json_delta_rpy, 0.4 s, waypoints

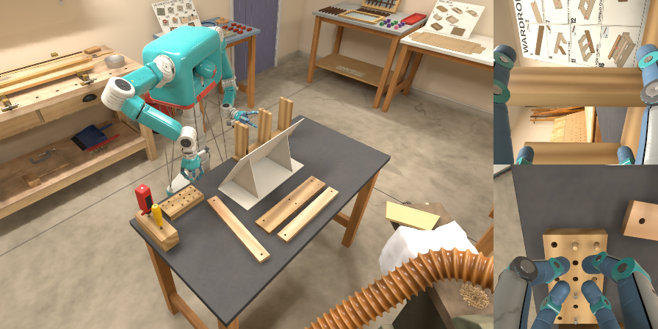R 309 -525 113, 0 1 -100, 38 -93 -1, 20, tips 0 -16 123, 17 0 123, 0 17 123, -17 0 123. L 405 -31 112, 94 -35 1, -24 -67 -71, 126, tips 0 73 123, 72 0 123, 0 -73 123, -73 0 123. Base. Camera 886 -1359 1033, -28 71 -65, 93 37 1

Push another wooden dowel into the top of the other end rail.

{"right": {"position": {"x": -1.0, "y": 0.1, "z": -69.8}, "thumb": {"thumb_x": 0.0, "thumb_y": 0.6, "thumb_z": -0.1}, "index": {"index_x": 0.1, "index_y": 0.0, "index_z": 0.1}, "middle": {"middle_x": 0.0, "middle_y": 0.5, "middle_z": 0.1}, "ring": {"ring_x": -0.2, "ring_y": 0.0, "ring_z": 0.5}}, "left": {"position": {"x": 0.1, "y": 0.1, "z": -0.1}, "thumb": {"thumb_x": 0.0, "thumb_y": -0.3, "thumb_z": 0.5}, "index": {"index_x": 0.3, "index_y": 0.0, "index_z": 0.2}, "middle": {"middle_x": 0.0, "middle_y": 0.1, "middle_z": 0.1}, "ring": {"ring_x": 0.0, "ring_y": 0.0, "ring_z": 0.2}}, "base": {"forward": -0.1, "left": 0.0, "turn_left": 0.0}}
